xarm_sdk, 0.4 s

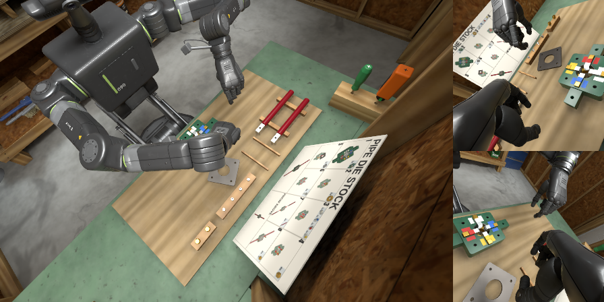R 581 5 149, 0 0 -100, -46 89 0, 25, tips 17 19 106, 16 75 107, 6 44 74, -10 40 66, -21 40 60. L 463 172 129, 0 0 -100, -87 50 0, 21, tips 15 -22 124, 15 -72 126, 6 -43 74, -10 -40 66, -22 -39 60. Base. Camera 819 -164 742, -33 25 -91, 76 64 -10
right.set_servo_cartesian([581.5, 4.9, 149.4, -179.9, -0.3, -152.8])
right.set_gripper_position(224)
right.move_thumb(16.6, 18.8, 106.2)
right.move_index(16.4, 74.8, 107.3)
right.move_middle(6.3, 43.5, 74.4)
right.move_ring(-9.8, 40.4, 66.5)
right.move_little(-21.4, 39.5, 59.8)
left.set_servo_cartesian([463.2, 171.6, 129.5, 180.0, -0.2, -120.1])
left.set_gripper_position(182)
left.move_thumb(15.1, -21.9, 124.3)
left.move_index(14.8, -71.6, 125.7)
left.move_middle(6.5, -43.3, 74.0)
left.move_ring(-9.8, -40.2, 66.1)
left.move_little(-21.6, -38.7, 59.9)
base.move(0.0, 0.0, 0.0)

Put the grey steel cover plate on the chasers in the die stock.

right.set_servo_cartesian([581.7, 4.2, 134.7, -179.9, -0.3, -152.8])
right.set_gripper_position(223)
right.move_index(16.2, 74.3, 107.7)
right.move_middle(5.5, 43.5, 74.5)
right.move_ring(-9.8, 40.4, 66.8)
right.move_little(-21.1, 39.8, 59.9)
left.set_servo_cartesian([463.0, 171.7, 129.5, 179.9, -0.2, -120.1])
left.set_gripper_position(184)
left.move_thumb(15.3, -21.6, 124.3)
left.move_index(14.8, -71.4, 125.7)
left.move_middle(6.4, -44.1, 74.2)
left.move_ring(-9.9, -40.3, 65.8)
left.move_little(-21.4, -38.7, 60.0)
base.move(0.0, -0.1, 0.0)
